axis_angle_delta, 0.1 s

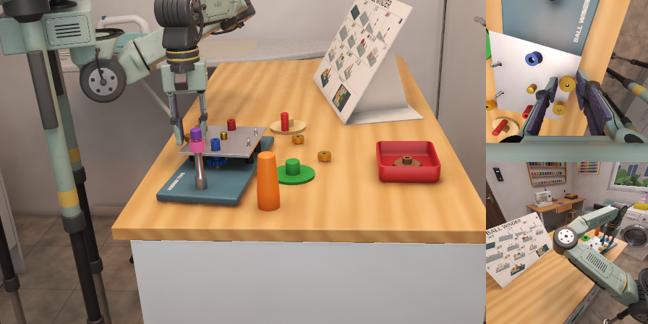R 387 -345 77, 0 0 -100, -97 24 0, 33. Base. Camera 253 -1428 473, 20 90 -40, 97 -24 -6

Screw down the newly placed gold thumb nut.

position: 0.0 0.0 0.1; rotation: 0.00 0.00 1.00 30.0; gripper: 3.2
base: 0.0 0.0 0.0
